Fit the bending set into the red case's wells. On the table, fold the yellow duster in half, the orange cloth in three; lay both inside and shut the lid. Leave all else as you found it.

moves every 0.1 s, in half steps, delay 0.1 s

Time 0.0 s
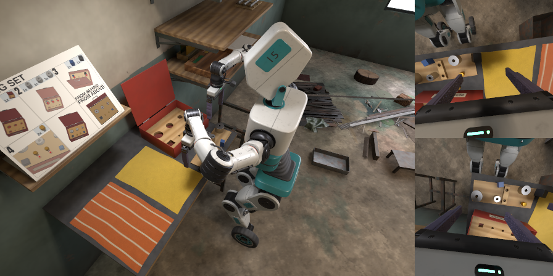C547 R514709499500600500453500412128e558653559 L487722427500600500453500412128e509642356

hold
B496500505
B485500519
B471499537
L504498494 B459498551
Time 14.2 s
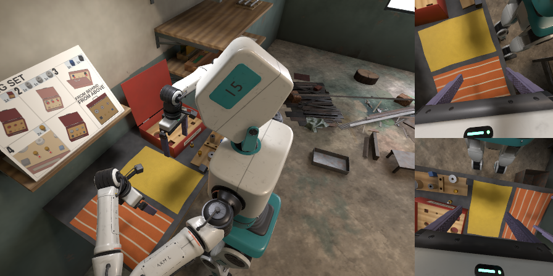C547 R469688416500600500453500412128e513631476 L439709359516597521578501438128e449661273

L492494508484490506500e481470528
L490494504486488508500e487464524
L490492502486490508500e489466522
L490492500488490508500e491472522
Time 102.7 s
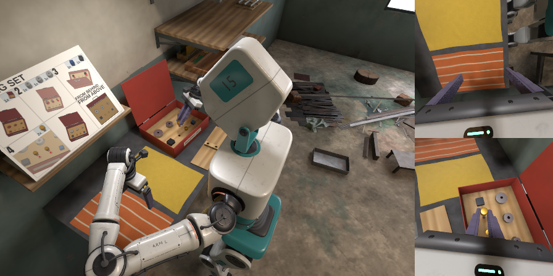C547 R463724488451581468446500584020e571658505 L434706360500600500588500453128e443646286

R495560503
R500562500
R500552500
R500540500
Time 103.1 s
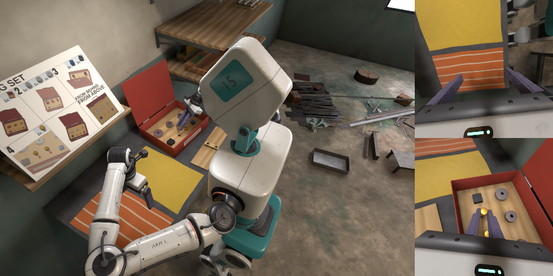C547 R462736488448579468447500585020e569662506 L434706360500600500588500453128e443646286

R500522500
R500508500
R502502499
R502502499
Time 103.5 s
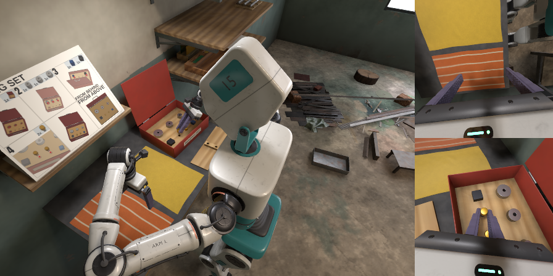C547 R462740488448580468447500585020e569663506 L434706360500600500588500453128e443646286

hold
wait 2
R500500500
R500504500
R500506500
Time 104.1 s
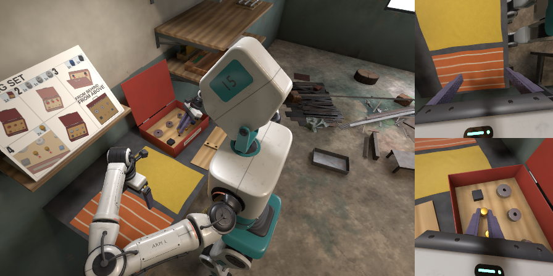C547 R462740488448580468447500585020e569663506 L434706360500600500588500453128e443646286

R500508500
R500510500
R500512500
R500512500
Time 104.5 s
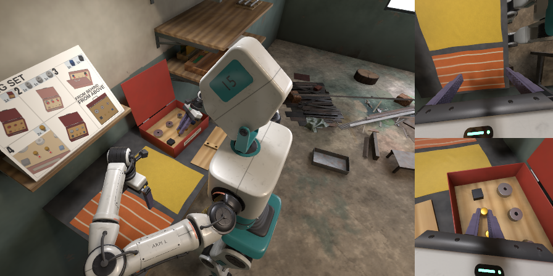C547 R462742488448580468447500585020e568664506 L434706360500600500588500453128e443646286

R500512500
R500510500
R500510500
R500510500
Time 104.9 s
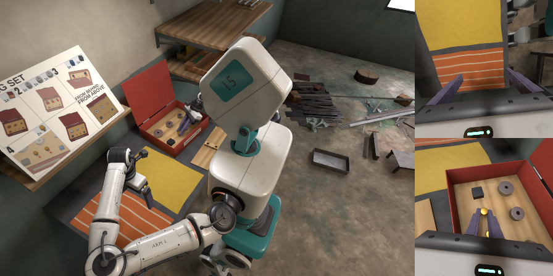C547 R462745488448580468447500585020e567665506 L434706360500600500588500453128e443646286

R500512500
R500512500
R500510500
R500506500
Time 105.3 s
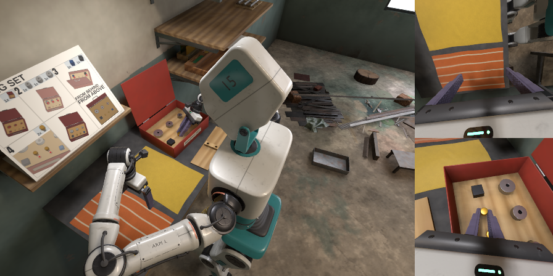C547 R462747488448579468447500585020e567666506 L434706360500600500588500453128e443646286

hold
hold
R502506499500500500514
hold
hold
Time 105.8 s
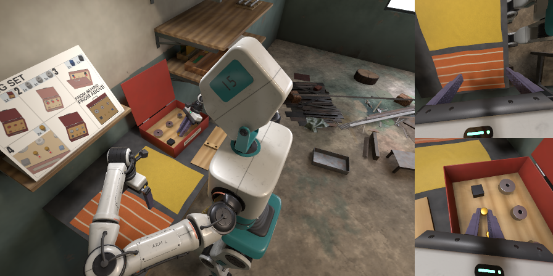C547 R462747488448579468447500585020e567666506 L434706360500600500588500453128e443646286

hold
hold
R502506496
R501494497 L498502504500500500460
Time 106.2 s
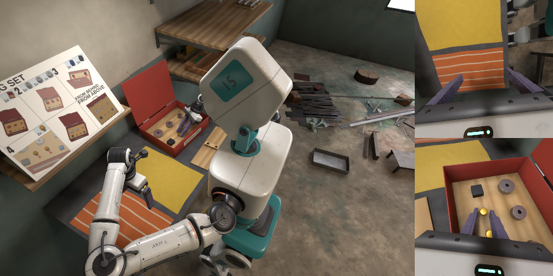C547 R462747488448579468447499585034e567666506 L434706360500600500588500453128e443646286

R502472499 L497508511500500500460
R500438500 L498518520500500500460
R500412500 L496524528500502500460
R497412488504496495511e502464499 L494530536500502500460
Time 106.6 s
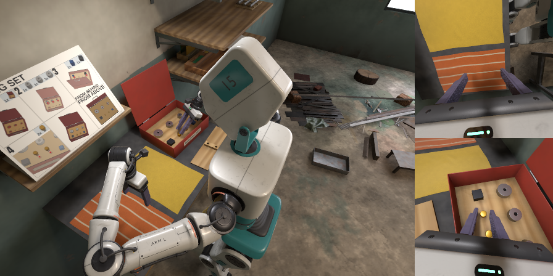C547 R462738488448579468447500585034e569664506 L433708363500600500588500453089e442647288

R494430466509488488500e474460499 L491538543500502500460
R491458445514482480500 L490542546500502500471
R490484436517480478500 L492538545
R491498433519478477500 L493536544
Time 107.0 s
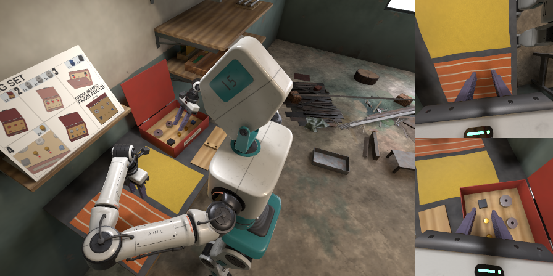C547 R461725479460587471439499580045e564656505 L431716373500600499587499451045e438648297

R491502433519478477500 L492536542
R487502431520478479500 L492536542501502502500
R485502428520478479500e404464464 L492536542
R485500425521478480500 L491536543
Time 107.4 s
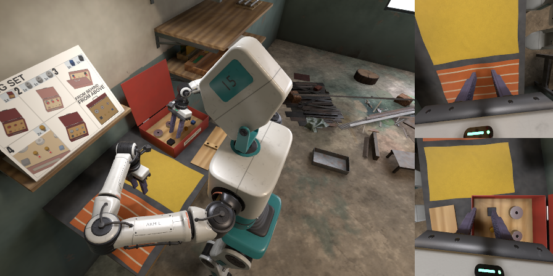C547 R458725464479596479427499568045e546650502 L430724382500600499587500450045e434651307

R484498423524478481500 L492538545
R485506425523478484500 L492542545502502499500
R484520430521480485500 L492546542
R490544448516486488500 L493548535
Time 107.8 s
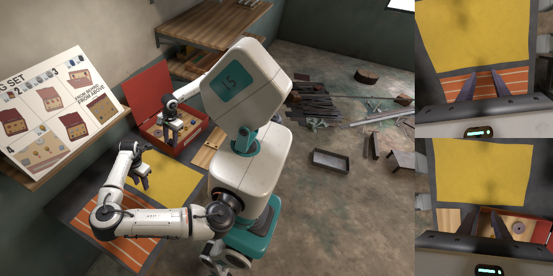C547 R455726448495600494416499555045e524643490 L428733391501600499587499450045e433655317

R495570475509492495500 L495546524e499514522
R500576496 L498538513501500502500
R501560502 L500526507
R501536502e495512499 L499516503
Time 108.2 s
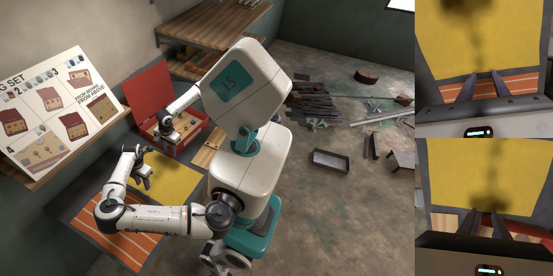C547 R454742443500600500414500550045e513649483 L427743396500600499586499450045e432660323

R501518502500500500500 L500508500
L500504500
R500502500
hold
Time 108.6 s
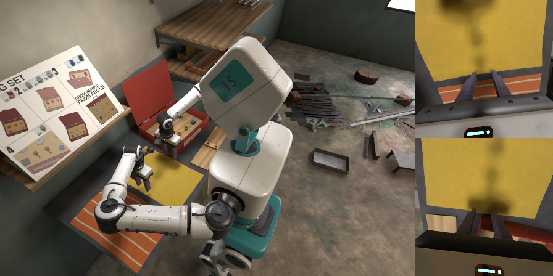C547 R454744443500600500414500550045e513650482 L427744396500600499587500450045e432660324

hold
hold
R502516499 L503514501
R503530501 L504530502
R500536500500498500500 L504536502
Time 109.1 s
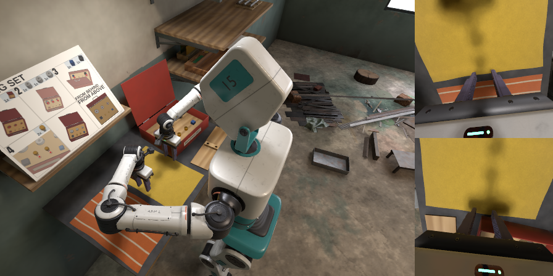C547 R454746443500600500414500550045e512650482 L428746396500600499586500450045e432661324

R500532500 L503532501
R500528500 L502528499500498500500
R500522500 L502524499
R500520500 L500520500
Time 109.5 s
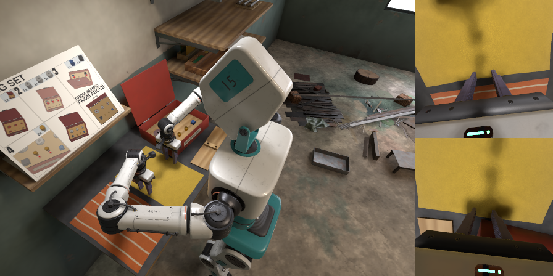C547 R454753443500600500413500550045e511654482 L428753396500600499587499450045e432664325

R500516500 L500516500
R500508500
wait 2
R498506501500500500494 L498508501500500500495
R498506501500500500490 L498508501500500500490
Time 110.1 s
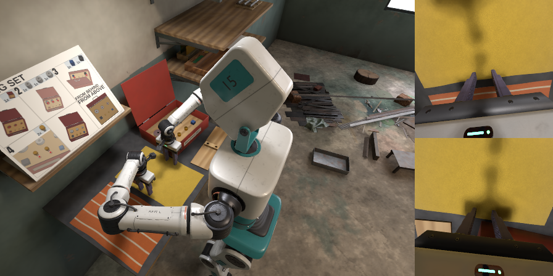C547 R454755443500600500413500550045e511656481 L428755396500600499587500451045e432666325

hold
R498506501500500500490 L500508500500500500490
R498506501500500500490 L500508500500500500490
R498506501500500500490 L500508500500500500490
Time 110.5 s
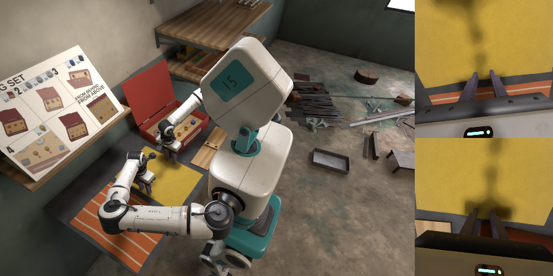C547 R454755443500600500413500550036e510656481 L428755396499600499587500451036e432666325

R498506501500500500490 L500508500499500498490
R500506500
R500506500498500501490
R499506503498500501490 L502508499500500500490
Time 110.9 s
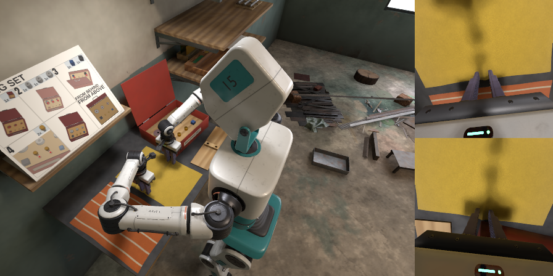C547 R454755443500600500413500550024e511656481 L428755397500600499587500451026e432666326

R499506503500500500490 L502508499500500500490
R501506502500500500491 L502508499500502500491
R501506502500500500493 L501508497499502498491
L499508498
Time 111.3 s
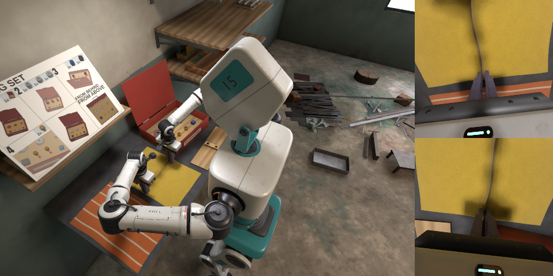C547 R454755443499600500413500550008e511656482 L428755397499600500587500450008e432666325

R498506501500500500495 L497508499500500500495
hold
hold
R496484505501500502500 L496486500501500502500
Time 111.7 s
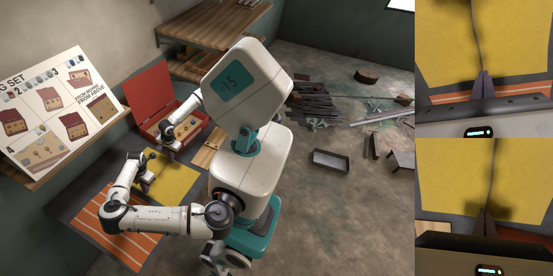C547 R454755443499600500413499550002e511656482 L428755397500600500587500450003e432666325

R491458508502500503500 L492460502502500503500
R485430509505500509500 L485432509505500509500
R478416513507500512500 L476414514507500512500
R466408521510500517500e516442500 L464408522509500518500
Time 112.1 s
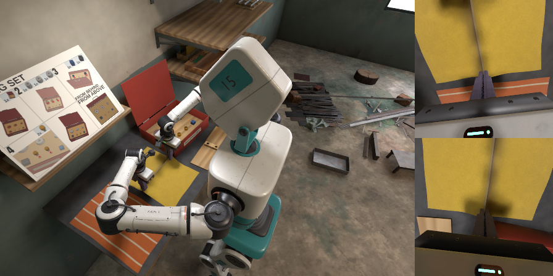C547 R452747444496600502413495550002e513651483 L426747398496600502587504450003e432662323

R455404527513500522500 L455406527512500523500
R447404529515500526500 L449404528514500527500
R447404529515500526500 L447402529515500526500
R447404529515500526500 L446404530515500526500e508454498
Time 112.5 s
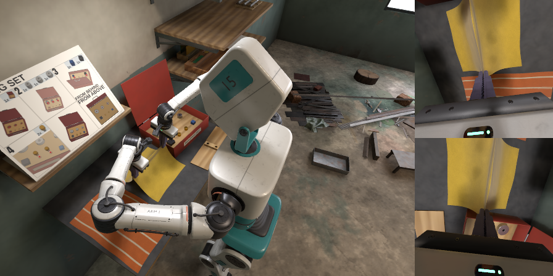C547 R443726450480597511415477548002e517639483 L417726403480597511584523451003e433652321

R452410529514500524500 L450412530514500524500
R469450518511500519500 L469450518511500522500
R493498504508500514500 L495498503508500514500
R521538488 L521536488
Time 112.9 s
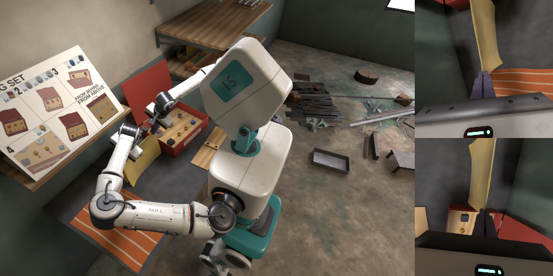C547 R434709455464591520421459545002e520632482 L407709409464591520579542454003e434645320

R541558475500500500500e501506506 L541558475500500500500
R553566471e499510505 L553566471498500497500
R556566469498500497500e499512505 L556566469
R558564468 L557566466498500497500
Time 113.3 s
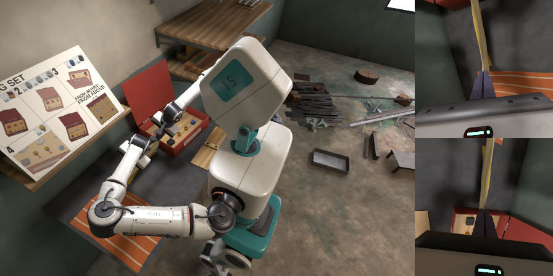C547 R443721450462590522422456544002e520634483 L416721404462590521578543455003e433650315

R557562466498500497500 L557564466498500497500
R558564468498500497500 L557564466498500497500
R556564469498500497500 L556562469498500497500
R556564469498500497500 L558562468498500497500
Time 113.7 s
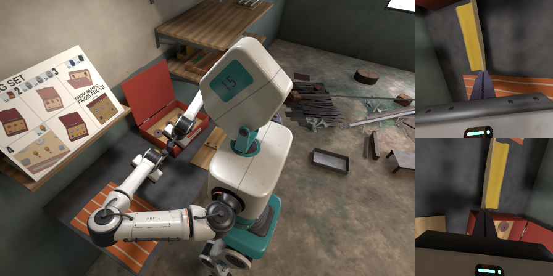C547 R453733444463591521421458545002e518638483 L427734397464591521579542455003e433655313

R556564469498500497500 L557562466498500497500
R554560470 L553560468e498530501
R548554471499500498500 L546556472499500498500
R534540479e482524490 L533542481
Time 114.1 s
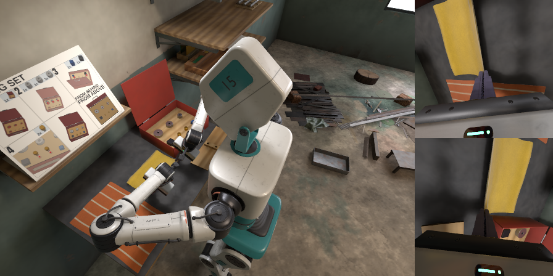C547 R466747437465592519420460545002e514646483 L439747390465592520579540454003e433662312

R519528489499500498523 L519526489499500498522
R508514498 L509512495
R503504501
hold
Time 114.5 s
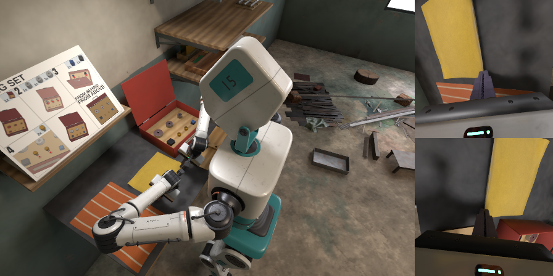C547 R471754434466592519420461546006e511650481 L444754387466592519580539454003e433666312

hold
hold
R503500498 L503502498
R507486496497500495500 L507488496495500496500
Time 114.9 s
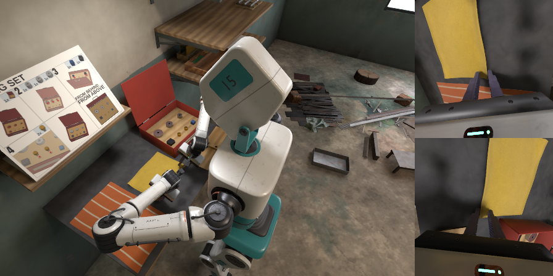C547 R470753434465592519420461546025e511650481 L444753387466592519580539454024e433666312

R508468493495500491520 L509470492493500492521
R500456488494504490500 L498456492494502490500
R490456480492506486500 L480456486492506486500
R468470470491510485500 L449468484489512486500
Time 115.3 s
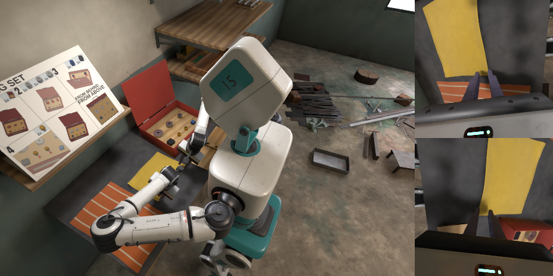C547 R471746432472595516419468549043e513644481 L444746386472595516581532452025e433660309

R447484462489516486500 L424482482489516486500
R439490460489518486500 L412490481489518486500
R439490460487518487500 L409490480489518486500
R439490460488518488500 L409490480489518486500
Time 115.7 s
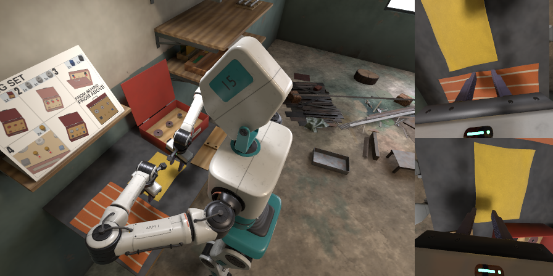C547 R462742425483598511421480558045e508645476 L430743382483598511579520441045e435657303

R438490458488518488500 L411490479488520488500
R439490457488518488500 L413490480488520488500
R442490462491518489500 L416492480488518488500
R455492471492514491500 L435492485492514491500
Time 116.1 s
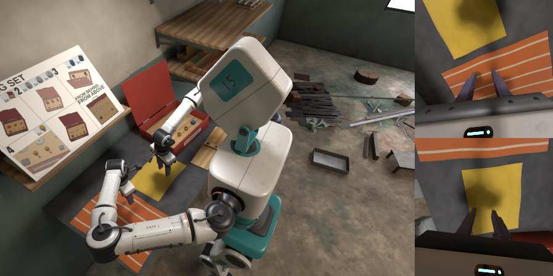C547 R448740416495600504429493570045e500650466 L410740378495600504571506430045e434657305

R469496479494508494500 L456494489495508496500
R485498490497504499500 L478498494497504499500
L493500500498502501500
hold
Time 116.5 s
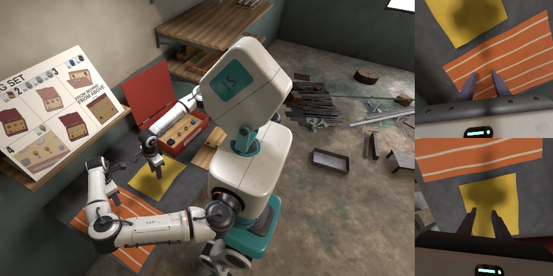C547 R441739411500600500434500576045e496654459 L400739375501600500565500424045e433657310

hold
B500500501
B501500510
B502500526
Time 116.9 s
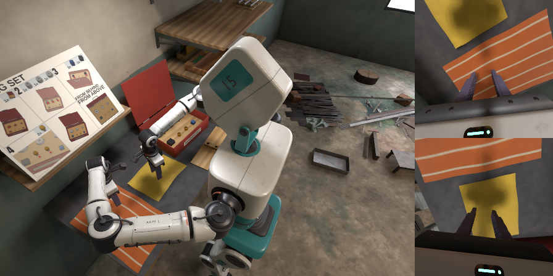C547 R441739411500600500434500575045e495653459 L400739375500600499566500425045e434657309

R499500498 L498500497 B502500543
R498500496 B503500556
L500500496 B504500562
R499500498 B504500561
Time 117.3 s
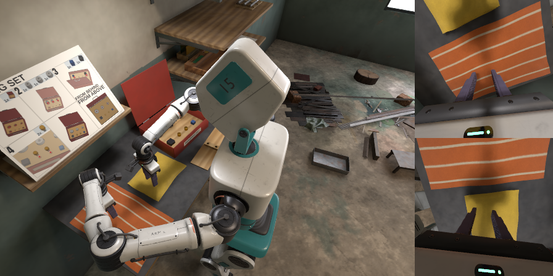C547 R435739395500600500424500565045e480653449 L399739354500600499576500435045e444657291

B503500554
L503500501 B502500542
R502500501 B501500525
L499500504
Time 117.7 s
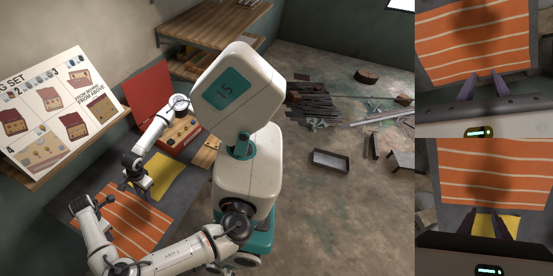C547 R431739378500600500415500553045e470653440 L402739332500600500585500447045e454657278

R499500504
hold
L500500500
hold
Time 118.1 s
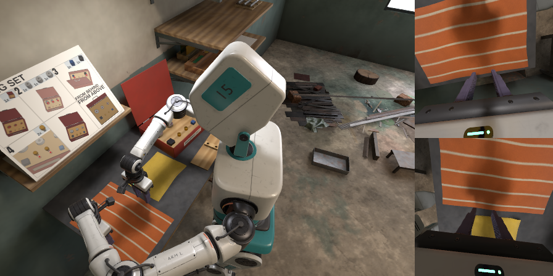C547 R431739379500600500415500553045e470653440 L402739332500600500585500447045e454657279

hold
R482504509 L483504508
R464510519500498500500 L465510519500498500500
R445516528 L449516529
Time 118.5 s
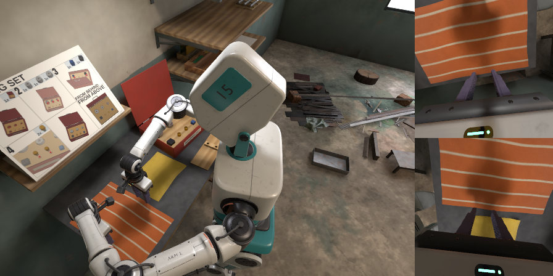C547 R430739379499600500415500553045e470654440 L401739332500600499585500447045e453658280

R432518533500498500500 L436516534500498500500
R428518534500496500500 L432518535
R430518532 L434518533500496502500
R443514526 L447514527
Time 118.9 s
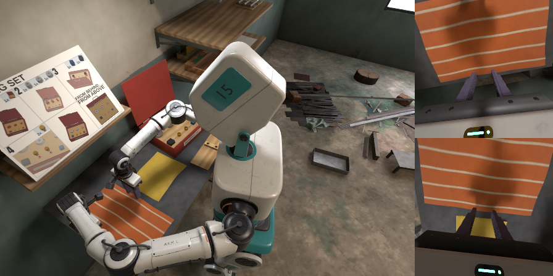C547 R414743387501600500414501551045e469662434 L387744340501600500586499449045e446664301

R462510520500498502500 L464510519
R478504510 L478504510
R490502502 L491502504500500502500
R496500501 L496500501
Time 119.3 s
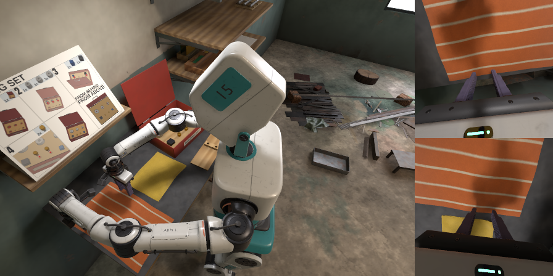C547 R407745390501600500413501550045e469664431 L380745344501600500586499450045e446666310

hold
L498500500
L498500500
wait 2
R500514500 L500514500
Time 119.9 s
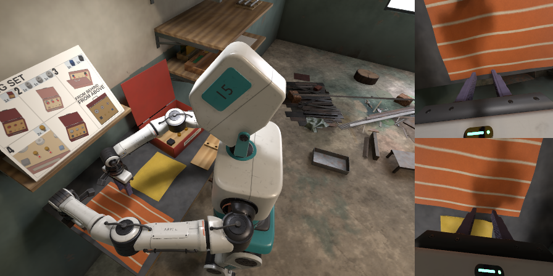C547 R406745391500600500413500550045e469664430 L379745344500600500587500450045e446666311

R500528500 L500528500
R500532498 L500532498
R500528498 L500528498
R500524500 L500524500
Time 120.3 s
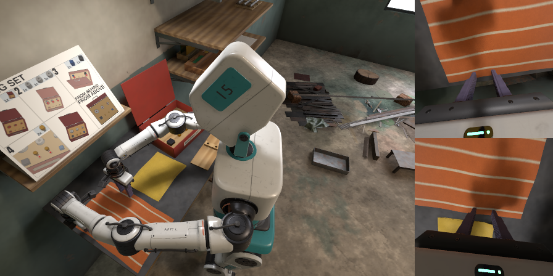C547 R406751390500600500413500550045e469668429 L379751344500600500586500450045e446670312

R500522500 L500520500
R500518500 L500518500
R498514500500500500495 L500516500500500500495
R498510500
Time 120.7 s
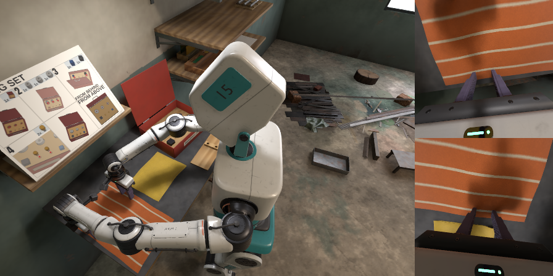C547 R406755390500600500413500550045e469670428 L379755344500600500587500450045e446672313

R498506500500500500490 L498508500500500500490
L500508500
R502506500500500500490 L500506500500500500490
R500506500 L500508500500500500490
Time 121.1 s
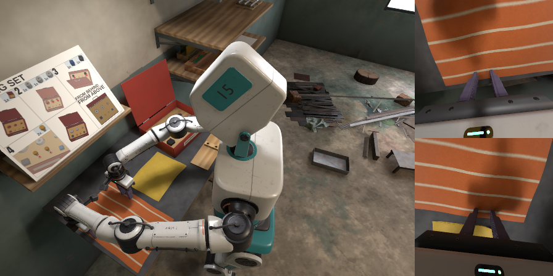C547 R406755390500600500413500550027e469670428 L379755344500600500586500450027e446672313

R500506500500500500491 L498508500500500500491
L500506500
R500506500500500500491 L500508500500500500491
hold
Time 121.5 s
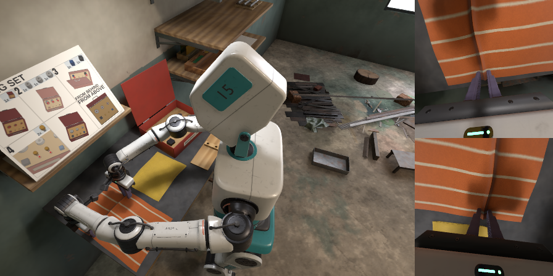C547 R406755390499600500413500550018e469670428 L379755344500600500586500450018e446672313

R499506502500500498495 L498508500500500498495
L500508500
R500506500
hold
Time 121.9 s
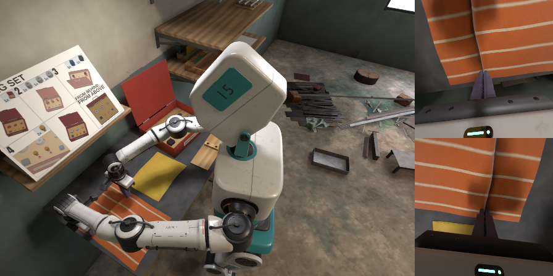C547 R406755390500600500413500550003e469671427 L379755344500600500586500450003e446672315

R499506502
R499506502500500500490 L498508500
hold
hold
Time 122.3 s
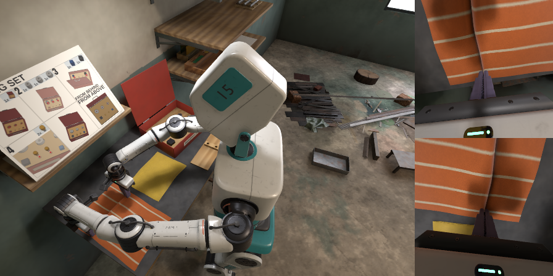C547 R406755390500600500413500550002e469671427 L379755344500600500586499450003e446672315

hold
hold
Re500518502
Re503528505
Re503526505
